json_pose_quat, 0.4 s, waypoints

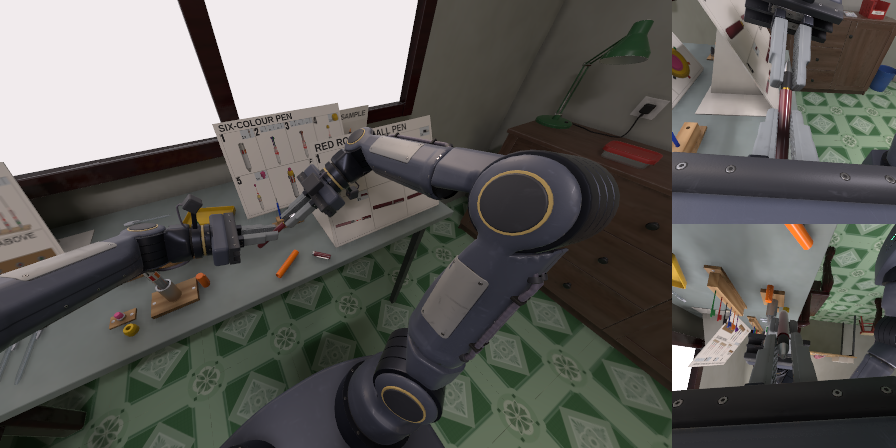R 414 -123 176, 6 82 -57, -98 -6 -19, 13. L 419 -78 150, -7 -96 -27, -100 7 0, 12. Base. Camera 43 -40 527, 62 -34 -71, -48 -88 0
{"right": {"position": [0.414, -0.123, 0.176], "rotation": [0.375, -0.674, 0.574, 0.274], "gripper": 0.013}, "left": {"position": [0.419, -0.078, 0.150], "rotation": [0.442, 0.543, -0.582, 0.413], "gripper": 0.012}, "base": [0.000, 0.000, 0.000]}

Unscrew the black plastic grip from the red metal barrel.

{"right": {"position": [0.414, -0.124, 0.175], "rotation": [0.373, -0.670, 0.578, 0.279], "gripper": 0.026}, "left": {"position": [0.419, -0.077, 0.150], "rotation": [0.444, 0.542, -0.581, 0.414], "gripper": 0.000}}
